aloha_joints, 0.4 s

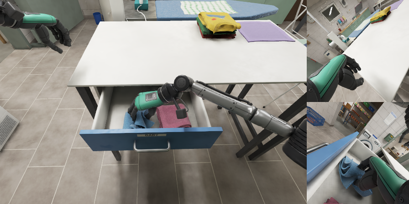R joints 59 30 -69 88 97 -52 -55, 459 49 806, -1 25 -97, -5 97 25, 16, tips 15 34 123, 21 65 125, 5 66 125, -13 62 122, -28 63 110. L joints 85 64 -67 84 93 -54 -9, 630 321 1014, 14 -12 -98, -89 42 -18, 23, tips 15 -28 124, 21 -66 125, 4 -66 125, -13 -66 122, -28 -68 109. Torso joints 236. Base. Head 0 42. Camera 141 0 1283, 65 0 -76, 0 -100 0
[1.484, 1.119, -1.178, 1.458, 1.620, -0.940, -0.157, 0.24, 0.015, -0.028, 0.124, 0.021, -0.066, 0.125, 0.004, -0.066, 0.125, -0.013, -0.066, 0.122, -0.028, -0.068, 0.109, 1.025, 0.525, -1.200, 1.543, 1.688, -0.915, -0.961, 0.16, 0.015, 0.034, 0.123, 0.021, 0.065, 0.125, 0.005, 0.066, 0.125, -0.013, 0.062, 0.122, -0.028, 0.063, 0.110, 0.236, 0.000, 0.000, 0.000, -0.002, 0.734]

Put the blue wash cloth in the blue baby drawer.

[1.484, 1.119, -1.178, 1.458, 1.620, -0.940, -0.157, 0.24, 0.015, -0.028, 0.124, 0.021, -0.066, 0.125, 0.004, -0.066, 0.125, -0.013, -0.066, 0.122, -0.028, -0.068, 0.109, 1.015, 0.579, -1.185, 1.578, 1.700, -0.934, -0.974, 0.14, 0.015, 0.035, 0.123, 0.021, 0.063, 0.125, 0.005, 0.064, 0.124, -0.013, 0.061, 0.122, -0.027, 0.063, 0.110, 0.236, 0.000, 0.000, 0.000, -0.003, 0.734]
